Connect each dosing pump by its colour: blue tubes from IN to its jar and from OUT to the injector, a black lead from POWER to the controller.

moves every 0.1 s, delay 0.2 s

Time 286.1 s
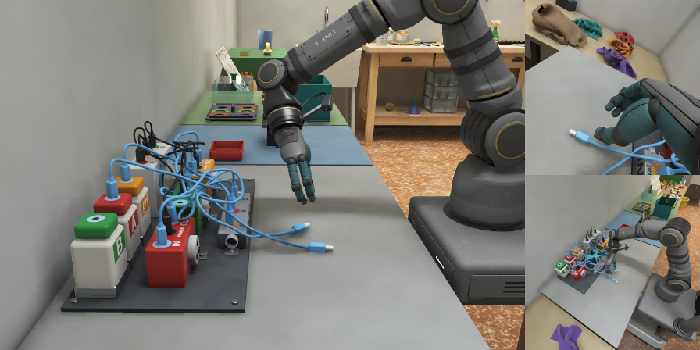C519 R523576447535593493482499402029t513519605i518560606m503560605e573494466

R500509500
hold
hold
hold
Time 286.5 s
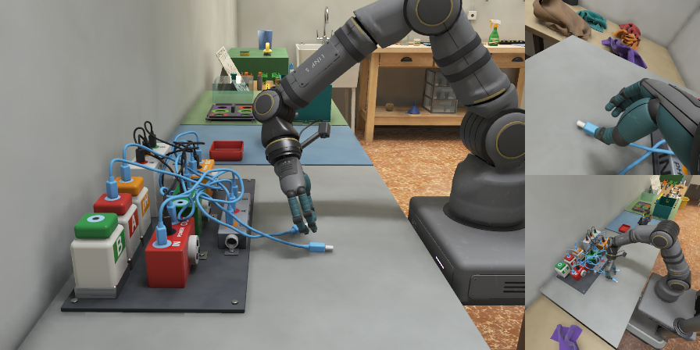C519 R523584446537593494482500402029t513519605i518560606m503560605e570496465

hold
R500509501501495502500
R501519501501491503500
R501525500
R500524500500495502500
R500520500
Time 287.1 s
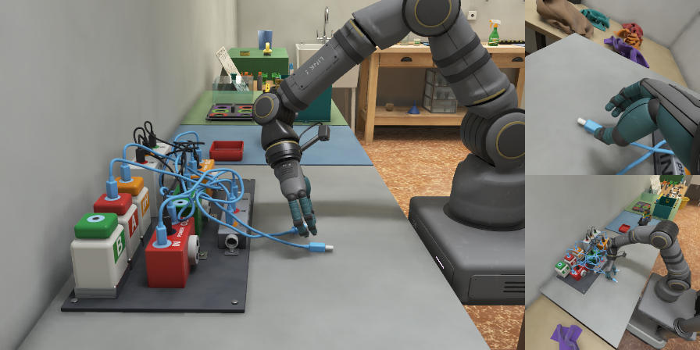C519 R523588447535593496487501401029t513519605i518560606m503560605e568498465

R500514501500499501500
R500509501
hold
hold
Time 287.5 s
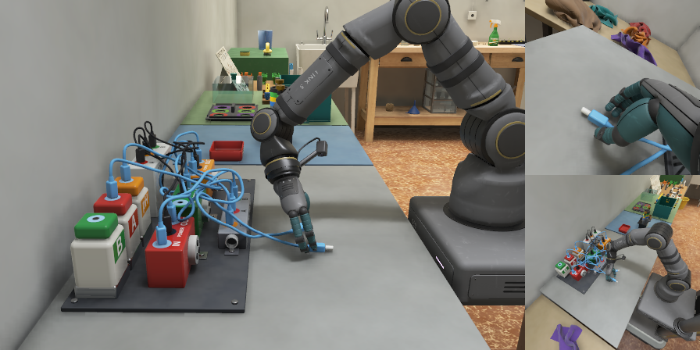C519 R523594447534594497490501400029t513519605i518560606m503560605e565500465

hold
Rt500504500i500496500m500497500
Rt500506500i500494500m500495500
Rt500506500i500494500
Rt500505500i500494500m500495500
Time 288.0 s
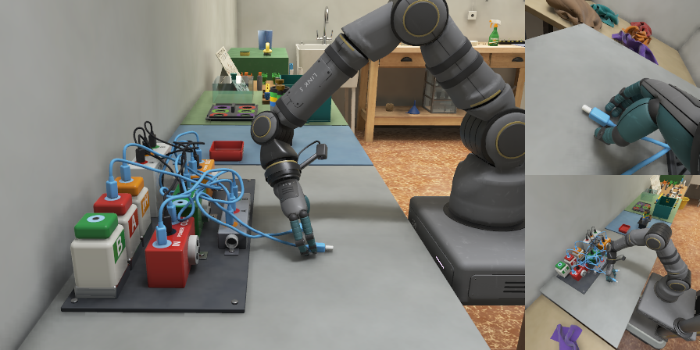C519 R523594447534594497490501400026t513520605i518558606m503559605e565500465

Rt500504500i500494500m500495500
Rt500504500i500494500m500495500
Rt500505500i500494500m500495500
Rt500500499i500499499m500496500
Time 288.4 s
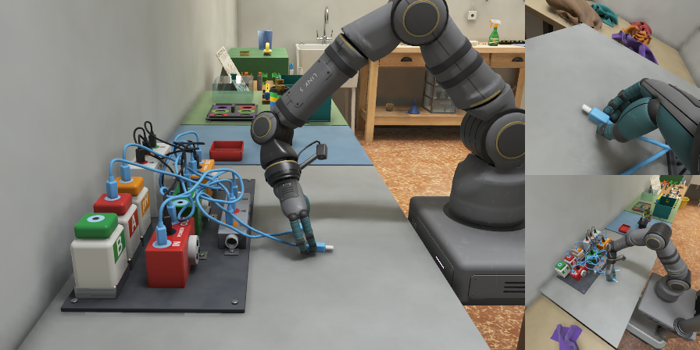C519 R523594447534594497490501400014t513526605i518551606m503553605e565500465

Rt500500499m500496500
Rm500496500
Rm500496500
Rm500496500
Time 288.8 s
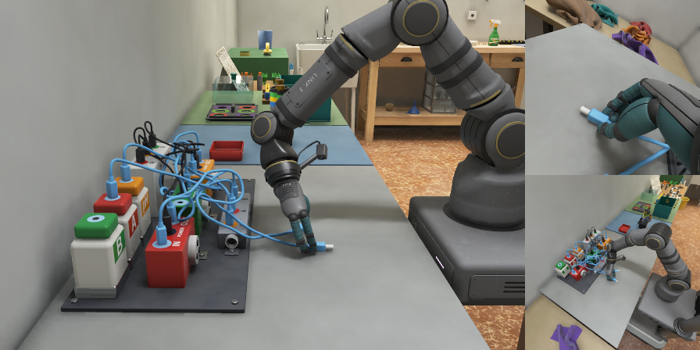C519 R523594447534594497490501400011t512526604i518550605m503548605e565500465

Rt500504499i500498499m500500499
Rt501510498i500495499m500499499
Rt501515495i499492497m500497498
Rt501512497i499493498
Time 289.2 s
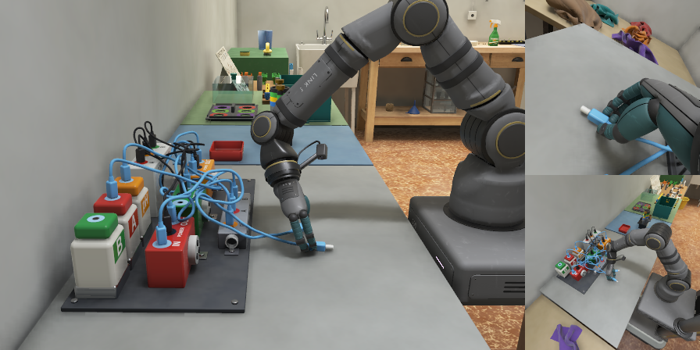C519 R523594447534594497490501400010t513525604i518550605m503546605e565500465

R500498499t501510497m500497499
R498491495i500494498
R496481488i500493498
R492466480
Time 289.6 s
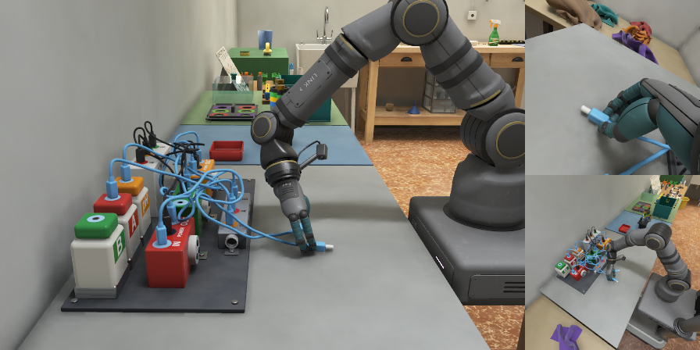C519 R523594447534594497490501400008t513527604i517550605m503547605e565500465

R489453472500500502500
R487446470500499511500
R486445470499498522500
R485449474498498532500
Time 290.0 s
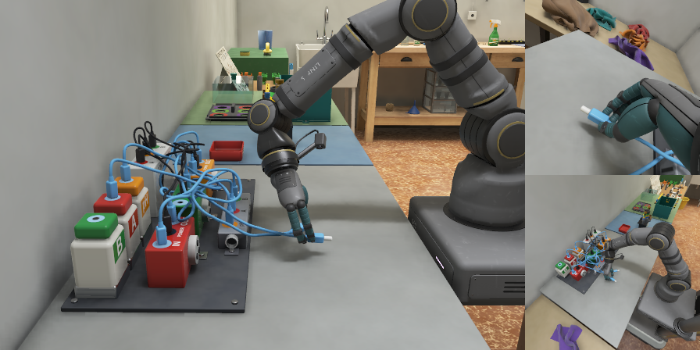C519 R521584440533594498490501400008t513527604i518549605m503547605e570496463

R484453477497498539500
R481456479497500543500
R475457479497502544500
R466455477499506544500
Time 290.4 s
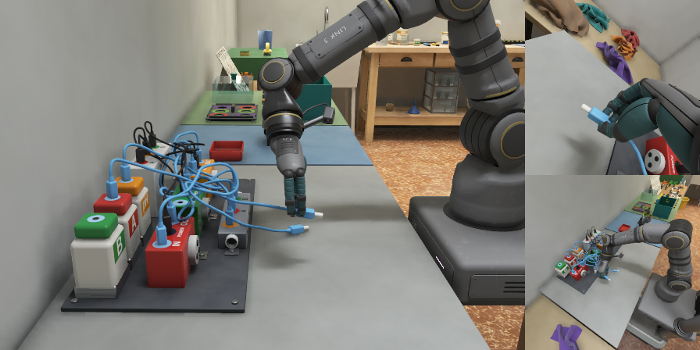C519 R515569432501600496493496400008t513527604i518550605m503547605e585488463

R455454475501509543500
R444455473503513540500t501511496i500492497m501496498
R436459472505516538500t501513496i499491497
R430465472507519535500t501514496i499490497m501495498
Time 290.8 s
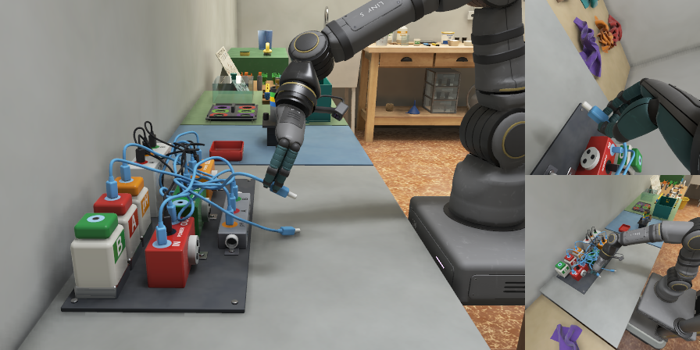C519 R502555424455589497490492401008t513528604i518550605m503546605e595485464

R427472474509521531500m500495498
R432481477510521525500i500490496
R439489481510521521500t501515495i500489496m500495498
R445495484510520517500
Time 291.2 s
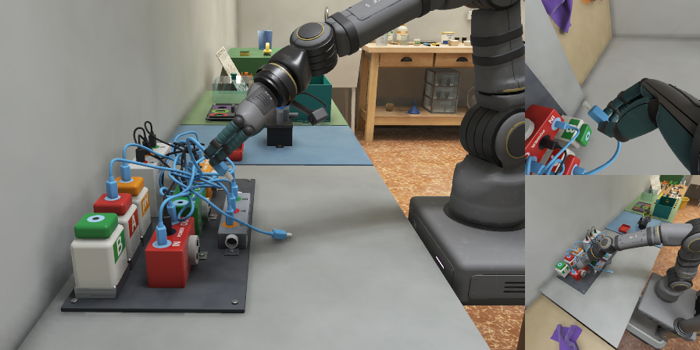C519 R480544417428568515474493404007t513528604i517550606m504546605e588488459

R453500486510519514500
R460499488510518512500e497551405
R466495488510518512500e501567406
R470493488510518512500e497583416
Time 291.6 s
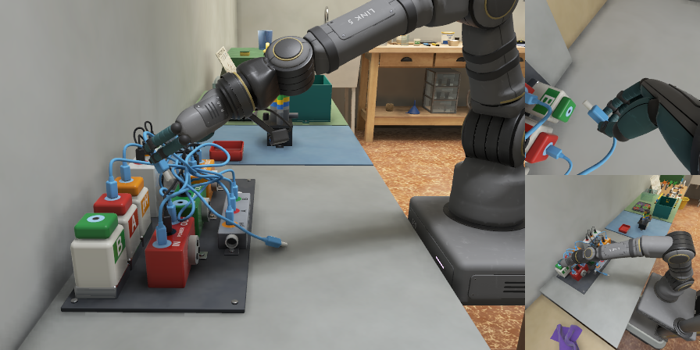C519 R463545414424554537454497411007t513528604i518550606m504546605e582497436

R468500489510519511500
R465512490509521509500
R468526494507517507500
R473535498505511504500
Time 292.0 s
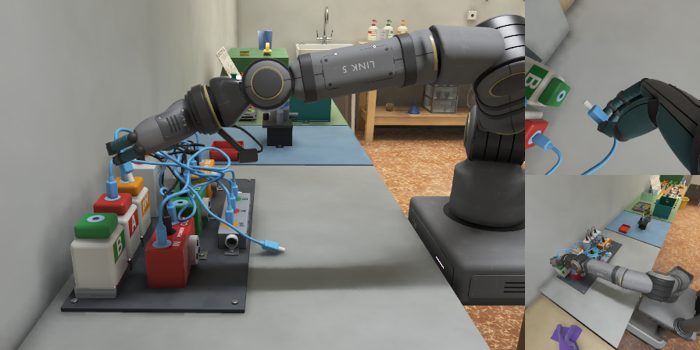C519 R453543413429541557437499422007t513528604i518550606m504545605e578524414

R482530502
R489518503
R495508503
Rt501511497i499491497m500496498
